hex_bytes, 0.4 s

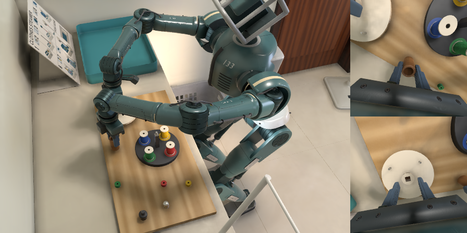R -234 971 952, 0 100 -1, 32 -1 -95, 48. L -227 974 777, 0 100 0, 62 0 -79, 31. Base. Camera 1045, 0 74 68, 100 0 0

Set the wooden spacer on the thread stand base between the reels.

80080080080080080090AA16997522800800800CAC800800800
